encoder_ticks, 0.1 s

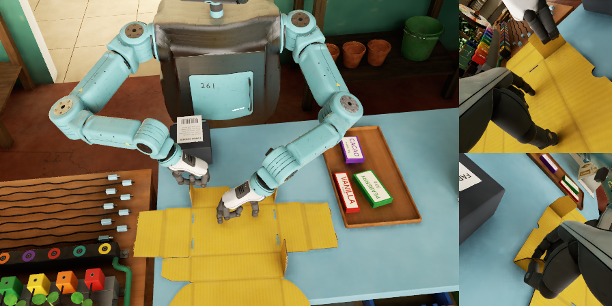R joints 83 39 -69 105 90 -75 -24, 473 -102 900, -1 -14 -99, 7 99 -14, 0, tips 18 36 106, 20 51 106, 6 45 70. L joints 81 19 -66 74 87 -69 -35, 568 16 876, 0 0 -100, -13 99 0, 52, tips 15 -2 124, 15 -95 125, 6 -43 74. Torso joints 226. Base. Camera 1199 -13 1796, -68 2 -73, 7 100 -4
2995,2492,1258,3245,3074,1191,1775,0,18,36,106,20,51,106,6,45,70,2974,2260,1292,2890,3040,1259,1650,52,15,-2,124,15,-95,125,6,-43,74,226,0,0,2048

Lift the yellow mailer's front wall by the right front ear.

2995,2494,1259,3247,3072,1190,1777,0,20,52,97,22,39,99,6,44,68,2991,2219,1298,2830,3036,1261,1641,35,11,-16,124,16,-88,126,6,-43,75,225,0,0,2048
